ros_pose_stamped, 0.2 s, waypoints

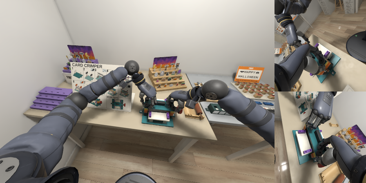R 490 -95 114, 0 -1 -100, 64 77 -1, 27, tips 14 26 124, 24 67 124, 7 68 125, -9 40 58, -22 41 53. L 478 52 113, 0 1 -100, 27 96 1, 28, tips 15 -25 124, 24 -69 125, 6 -66 124, -10 -40 58, -22 -41 52. Base. Camera 131 20 522, 72 18 -67, 25 -97 0
right_pose: {position: {x: 0.4898, y: -0.0950, z: 0.1135}, orientation: {x: -0.340, y: -0.940, z: 0.006, w: 0.000}}
right_gripper: {position: 0.0269}
right_thumb: {thumb_x: 0.0140, thumb_y: 0.0256, thumb_z: 0.1241}
right_index: {index_x: 0.0239, index_y: 0.0665, index_z: 0.1243}
right_middle: {middle_x: 0.0066, middle_y: 0.0684, middle_z: 0.1249}
right_ring: {ring_x: -0.0091, ring_y: 0.0404, ring_z: 0.0579}
right_little: {little_x: -0.0216, little_y: 0.0405, little_z: 0.0527}
left_pose: {position: {x: 0.4776, y: 0.0515, z: 0.1133}, orientation: {x: -0.134, y: -0.991, z: -0.004, w: 0.001}}
left_gripper: {position: 0.0276}
left_thumb: {thumb_x: 0.0146, thumb_y: -0.0252, thumb_z: 0.1240}
left_index: {index_x: 0.0241, index_y: -0.0692, index_z: 0.1251}
left_middle: {middle_x: 0.0061, middle_y: -0.0664, middle_z: 0.1238}
left_ring: {ring_x: -0.0095, ring_y: -0.0403, ring_z: 0.0580}
left_little: {little_x: -0.0220, little_y: -0.0413, little_z: 0.0525}
base: {forward: 0.0000, left: 0.0000, turn_left: 0.000}

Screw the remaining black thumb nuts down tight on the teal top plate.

right_pose: {position: {x: 0.4902, y: -0.0959, z: 0.1144}, orientation: {x: -0.128, y: -0.992, z: 0.002, w: 0.001}}
right_gripper: {position: 0.0293}
right_thumb: {thumb_x: 0.0150, thumb_y: 0.0240, thumb_z: 0.1241}
right_index: {index_x: 0.0239, index_y: 0.0685, index_z: 0.1253}
right_middle: {middle_x: 0.0066, middle_y: 0.0694, middle_z: 0.1249}
right_ring: {ring_x: -0.0101, ring_y: 0.0414, ring_z: 0.0619}
right_little: {little_x: -0.0206, little_y: 0.0388, little_z: 0.0554}
left_pose: {position: {x: 0.4775, y: 0.0524, z: 0.1142}, orientation: {x: 0.084, y: -0.996, z: -0.004, w: 0.002}}
left_gripper: {position: 0.0305}
left_thumb: {thumb_x: 0.0146, thumb_y: -0.0236, thumb_z: 0.1242}
left_index: {index_x: 0.0241, index_y: -0.0697, index_z: 0.1252}
left_middle: {middle_x: 0.0061, middle_y: -0.0694, middle_z: 0.1248}
left_ring: {ring_x: -0.0095, ring_y: -0.0413, ring_z: 0.0630}
left_little: {little_x: -0.0220, little_y: -0.0413, little_z: 0.0555}
base: {forward: 0.0002, left: 0.0000, turn_left: 0.000}
